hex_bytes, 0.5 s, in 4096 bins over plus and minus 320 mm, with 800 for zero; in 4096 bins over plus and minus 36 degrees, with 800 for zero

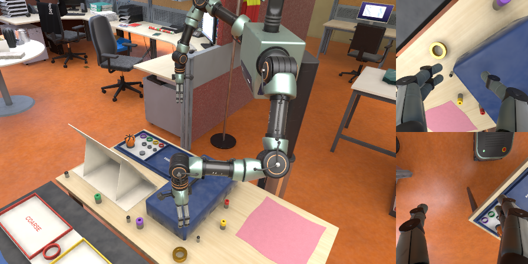R -81 737 1526, 0 100 0, 6 0 -100, 126, tips 0 -75 146, 12 74 147, -12 74 147. L -30 837 698, 2 100 -3, -26 4 96, 72, tips 0 45 145, 12 -44 146, -12 -44 146. Base. Camera 966, 2 55 84, 100 -4 0

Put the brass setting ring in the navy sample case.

8007FC8028008008000008008008008008008008008008008018037FF8008008006D98008008008008008008008008007B68F87FF
